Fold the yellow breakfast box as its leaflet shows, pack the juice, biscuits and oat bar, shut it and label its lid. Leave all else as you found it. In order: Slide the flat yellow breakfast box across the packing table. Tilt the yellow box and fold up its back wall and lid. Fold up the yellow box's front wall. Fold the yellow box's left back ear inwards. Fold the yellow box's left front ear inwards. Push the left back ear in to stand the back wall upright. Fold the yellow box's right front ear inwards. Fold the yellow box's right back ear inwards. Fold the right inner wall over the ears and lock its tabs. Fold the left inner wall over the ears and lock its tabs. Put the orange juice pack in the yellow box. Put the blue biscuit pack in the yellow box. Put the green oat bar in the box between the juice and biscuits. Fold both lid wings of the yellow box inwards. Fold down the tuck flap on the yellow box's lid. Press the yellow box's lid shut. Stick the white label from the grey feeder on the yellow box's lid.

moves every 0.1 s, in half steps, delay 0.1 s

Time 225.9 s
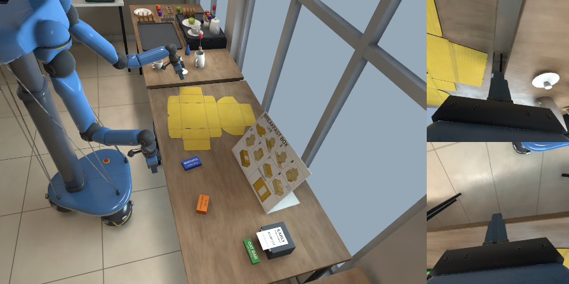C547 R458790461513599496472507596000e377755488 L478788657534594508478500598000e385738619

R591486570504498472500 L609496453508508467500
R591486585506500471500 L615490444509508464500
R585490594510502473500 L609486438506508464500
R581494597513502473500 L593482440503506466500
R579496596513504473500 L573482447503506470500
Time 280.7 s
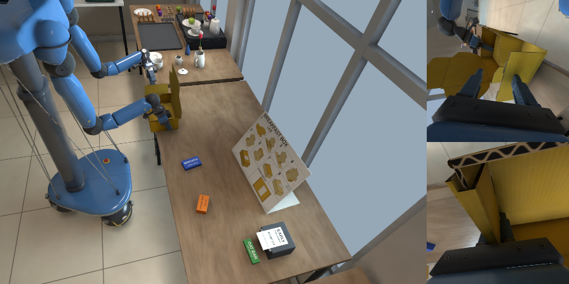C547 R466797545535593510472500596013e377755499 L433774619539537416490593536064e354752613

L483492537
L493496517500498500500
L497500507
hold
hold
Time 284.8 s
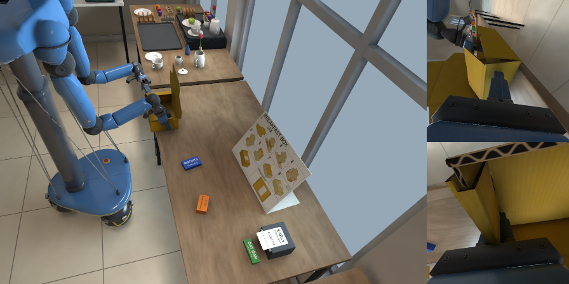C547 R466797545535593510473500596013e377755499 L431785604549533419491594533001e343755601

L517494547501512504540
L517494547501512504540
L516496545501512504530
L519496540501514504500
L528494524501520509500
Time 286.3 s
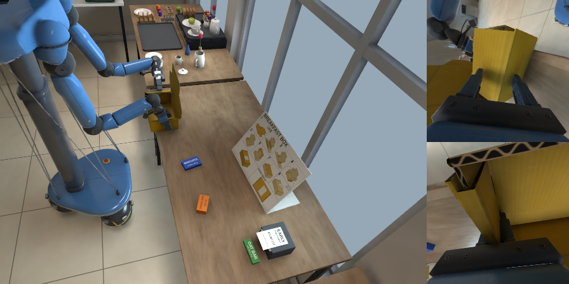C547 R466797545535593510473500596013e377755499 L445780603523538410490593537064e364750613

L502496489
L501498494
hold
L502500499
hold
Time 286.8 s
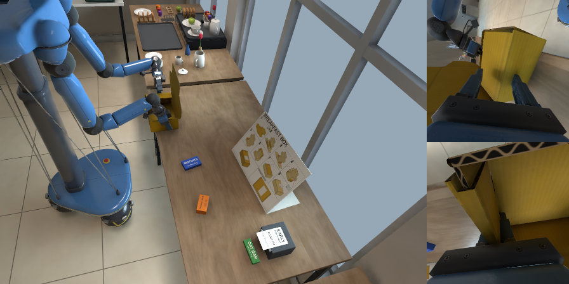C547 R466797545535593510473500596013e377755499 L445778600523538410490593537064e363750612

L499500498502500499496
L496502498514498499500
L494506495527496500491
L497508492539496499500
L501508492548496498500
L504508492550496498500
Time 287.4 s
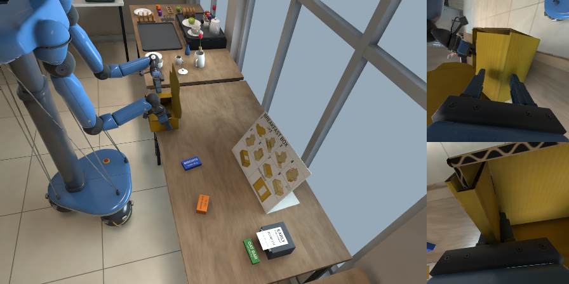C547 R466797545535593510473500596013e377755499 L444780599526558423490581558055e358752607

L505510494549494499497
L505512494546492499500
L505512496546492499496
L506512498548492498500
L506512501548490498497
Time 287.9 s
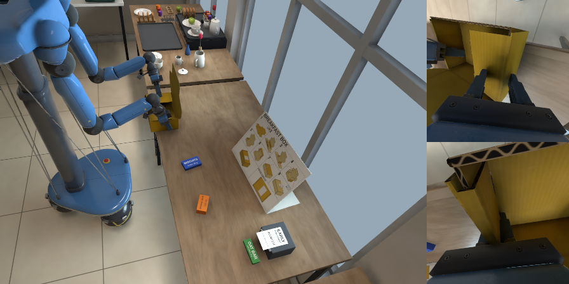C547 R466797545535593510473500596013e377755499 L445782598530584455487550585048e354754601

L505512504547486500500
L505514504546486501500
L505522506543488501500
L503528510536488501500
L499536513521492502500
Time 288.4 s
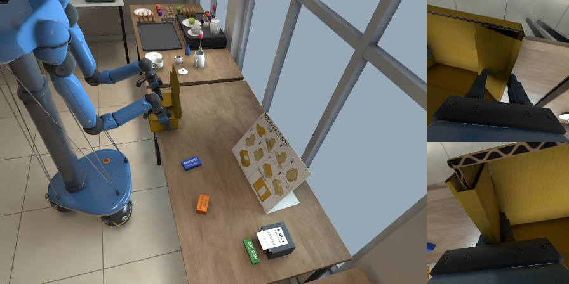C547 R466797545535593510473500596013e378755499 L447785598534594499477510597045e351754596

L501542512
L507544512502500499500
L511540512501500494460
L508522511502500496460
L501504509502500499460
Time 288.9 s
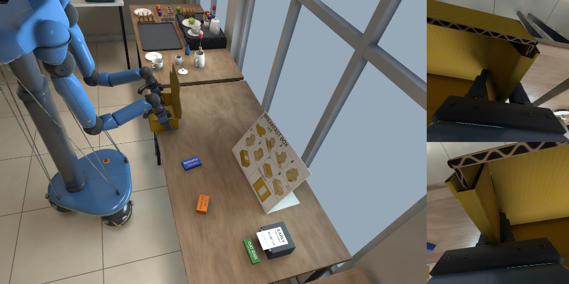C547 R466797545535593510473500596013e377755499 L448795601536593509474501596045e349755596

L500496510
L500494510502500499460
L498496514503498500468
L498498511504498502500
L499498508
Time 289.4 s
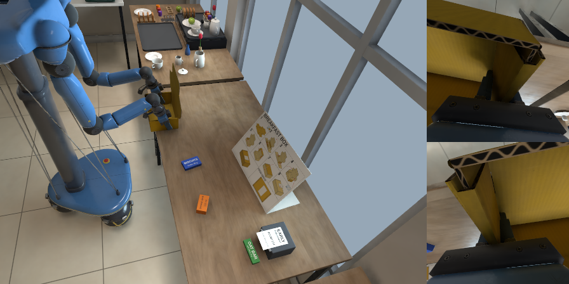C547 R465797546535593511473499596013e377755499 L448795602537593507474503597022e348755596

L500496503
hold
hold
hold
L500498503503500500513
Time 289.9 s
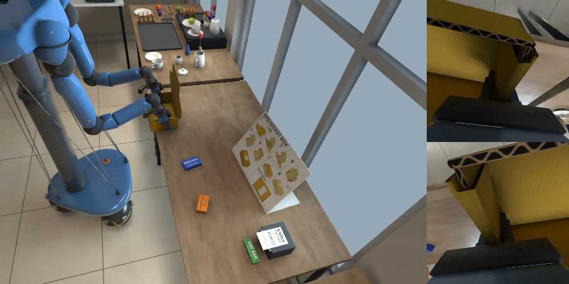C547 R466797545535593511473499596013e377755499 L448794602537593509474501596017e348755596

hold
L501500502
hold
L501500502501500502500
hold
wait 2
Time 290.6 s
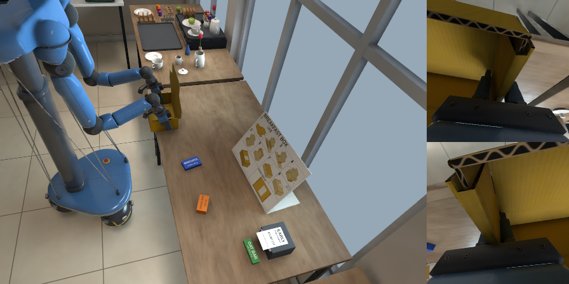C547 R466797545535593510473500596013e377755499 L448794603536593509474500596030e349755596

L499504498
L499512498
L502512499500500500470
L502504499
L502498499
L501496502
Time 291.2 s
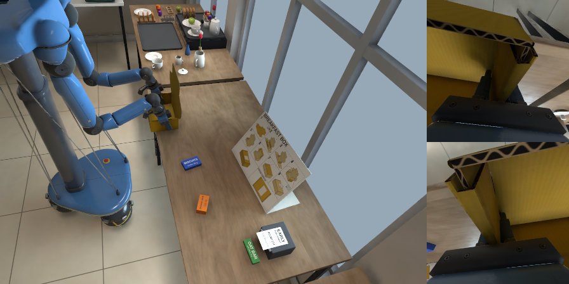C547 R466797545535593510473500596013e377755499 L448796603536593509474500596030e348755596

L501494502
L499494506
L501494504
L500494503
hold
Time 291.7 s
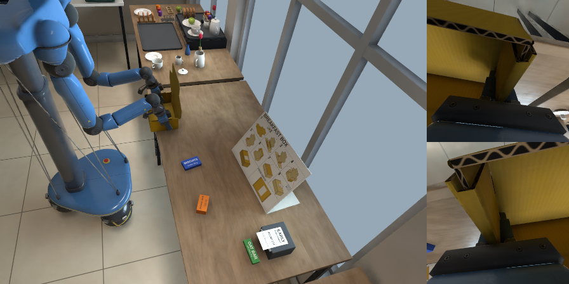C547 R466797545535593511473499596013e377755499 L448795602536593509474501597014e348755596

L501496502
hold
hold
L501506502500500500507
L501514502
L500518503
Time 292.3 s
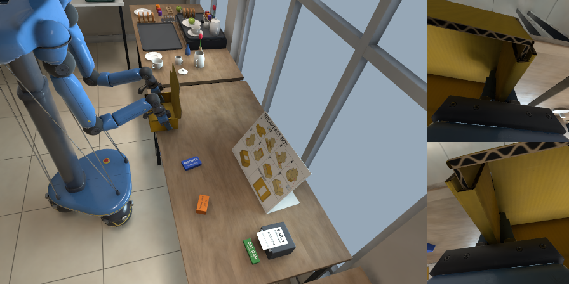C547 R466797545535593511473499596013e377755499 L448795603536593510474500597014e349755596

L500522503
L500530503
L500534503
L500534503
hold
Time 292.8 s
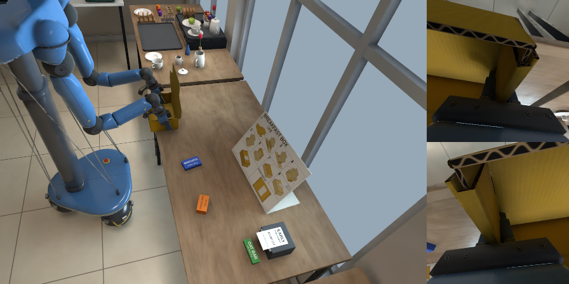C547 R465797545535593510474500596013e378754499 L448796603536593509474501597014e349755596

hold
L515516507502498499516
L527502510
L527498510
hold
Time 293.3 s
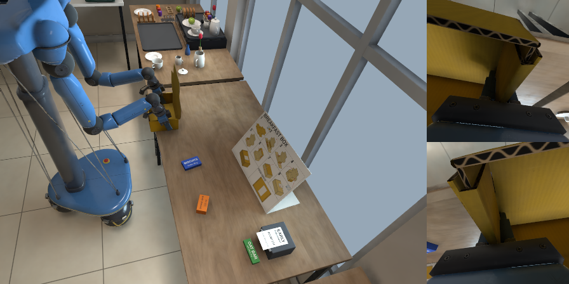C547 R466797545536593509476500597013e378755499 L451796603535593508475501597015e351755596

hold
L501504502502498499470
L501502502
L503500500
L501498502
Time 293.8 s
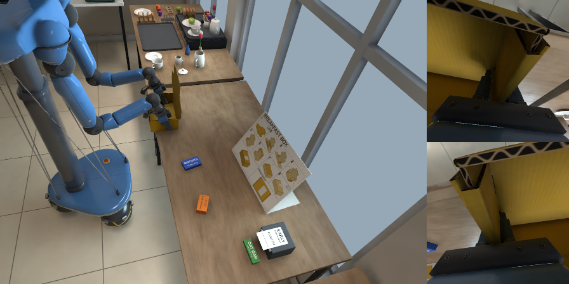C547 R466797545535593509475500597013e378755499 L452796604536593509473501596022e352754596

L501496504
L502494506
L504492505
L502492503
L502492503
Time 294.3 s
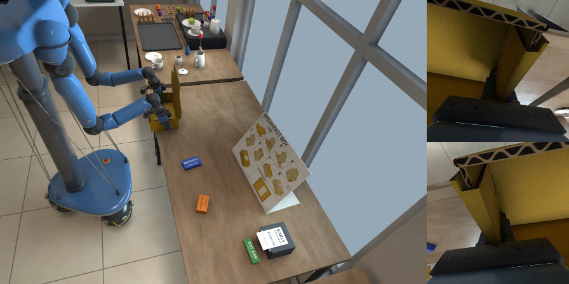C547 R466797545535593510474500597013e378755499 L452795603536593510475500597013e352754596

hold
hold
L500504503497498500507
L497514502
L498518501
L498522501
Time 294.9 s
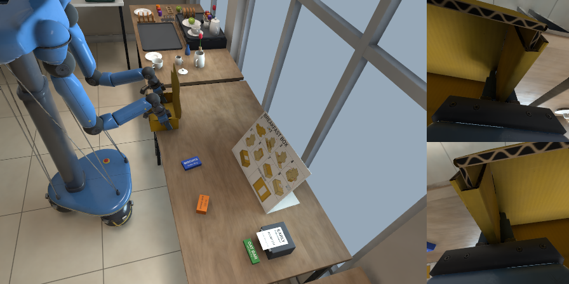C547 R466797545535593509474501596013e378755499 L451796604536593509475501597013e351754596

L498530501
L498536501502498499507
L498536501
hold
hold
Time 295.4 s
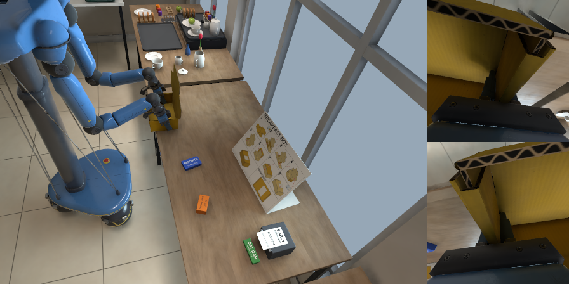C547 R465797545535593509474500597013e378754499 L451797603535593509475501597014e352754596

R506504498502500496500 L504518505502502499490
R512504499502504496500 L509504506500504497500
R525502504 L521500509502502496500
R540502508500500497500 L534500513
R550502511500498497500 L539500513500498497500
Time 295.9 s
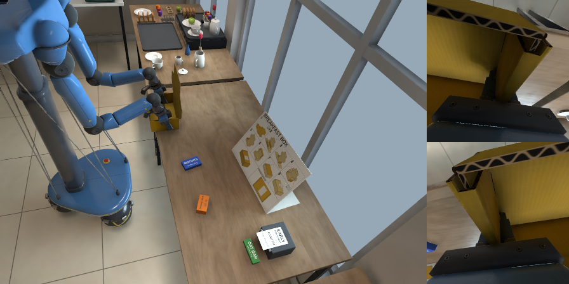C547 R467797545536593509476500597013e379754500 L453797604535593509476500597014e354754596

R555502512500496497500 L543500515500496497500
R551504512502496499500 L541502515500496497500
R541504509502498499519 L532502514500496497519
R525502504 L519500509500498497500
R512502499500500497500 L508500504
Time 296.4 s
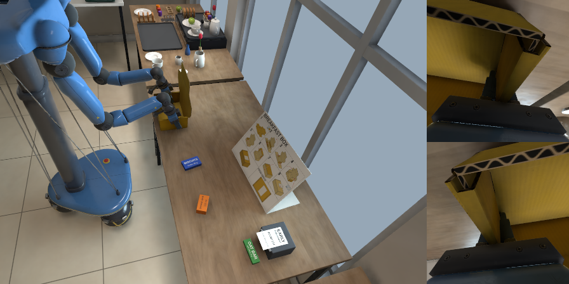C547 R480797549535593510472500596013e390752505 L463797607535593510472500596013e363752597

L502500503
hold
hold
hold
hold
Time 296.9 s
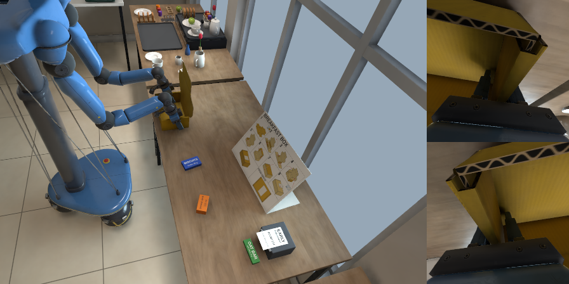C547 R481796549536593510473500596032e390751505 L464796607536593510472500596032e364751597

R496486498 L494484499
R489464495 L489462498
R484442495 L486440495
R479428495 L481428494
R479424495 L478424494
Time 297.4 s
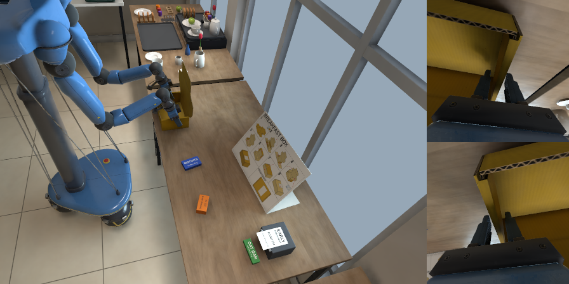C547 R478787548536593511472500596032e389752505 L461787607536593510472501596032e363752597

R485428489 L481428491500502500540
R507442465494510495500 L495442484501512502540
R530456439489518488500 L506458474500522503540
R541464421486524488500 L510468473498526504540
R543466412485526486500 L511472477499524506540
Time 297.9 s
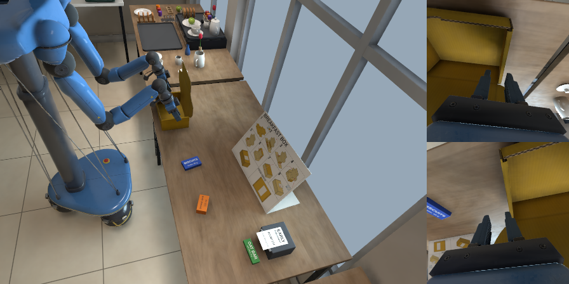C547 R480770538542591502481506598032e390751505 L459770602536593506483501599036e365751597

R541466411484528485500 L508482484501516504540
R537466411484528485500 L503492490500510503536
R534466424488524487500
R530470439490520490500 L500498500
R522480459493514493500
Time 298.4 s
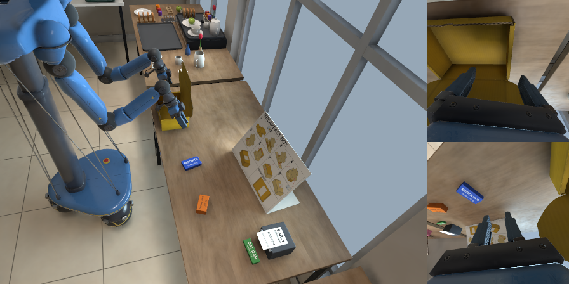C547 R490761515551584479508520598032e394751503 L460767599534594501495500600094e370749597

R512488476496508495500
hold
L500500500
hold
hold
hold
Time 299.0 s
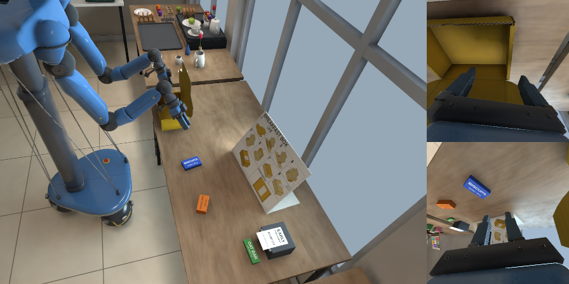C547 R493759511552582474513522597032e396750503 L461767599534594502494500600094e370749597

hold
R499500498
R496498498
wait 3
B500498500
B500494501
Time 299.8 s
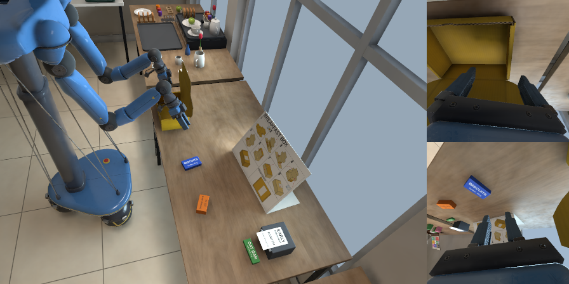C547 R492759510552582474513522597032e396750502 L461767599534594501494500600094e370749597

B500489502
B500483504
B501477505
B501471506
B501466506
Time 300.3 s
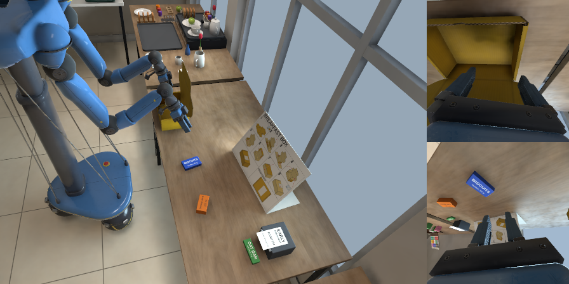C547 R495758504552581475512522597032e398750496 L462767593534594502493501600094e372749590

B501461507
B501457508
B501453510
B501450511
B501446511
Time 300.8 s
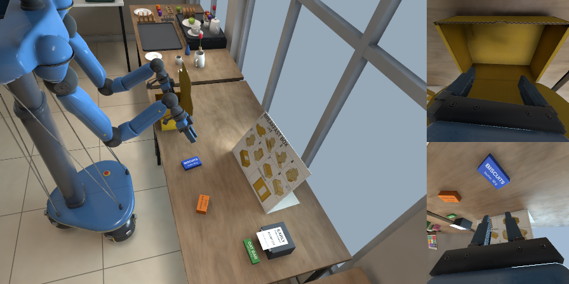C547 R504758485553581477508522597032e409750472 L468767572534594503489500599094e378749565

B502443511
B502441512
B502439512
B502437512
B502436513
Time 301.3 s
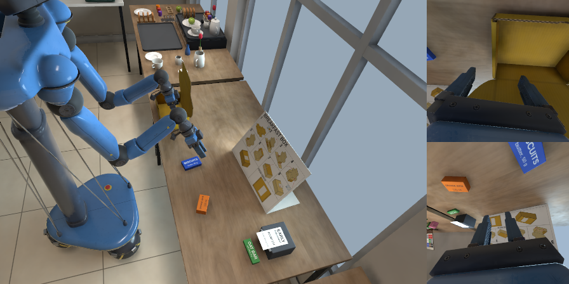C547 R516759463554582479504522597032e419750449 L477767549534594505485500599094e386749541

B502436513
B502436513
B502437513
B501439512
B501441512
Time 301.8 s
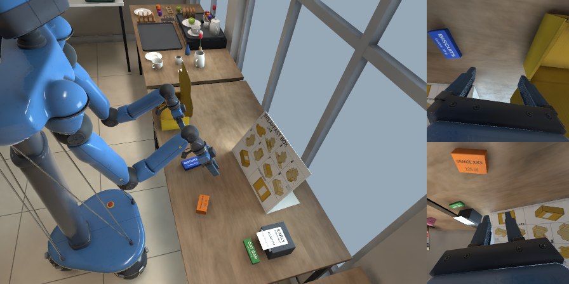C547 R531759438555582482499522598032e435750420 L487767522533594506480500598094e397749510

B502443512
B502445511
B501448510
B501452509
B501457509
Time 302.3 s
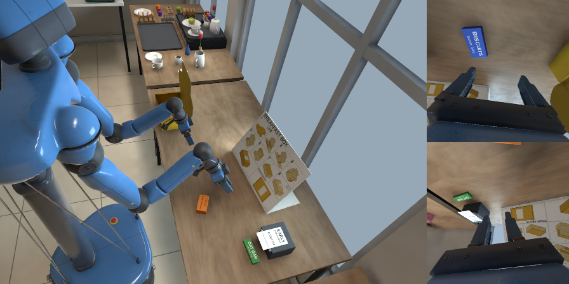C547 R545759418556582484495522597032e450750394 L497767499533594508476500597094e408749482

B501461508
B501466507
B501471506
B500476505
B500481504
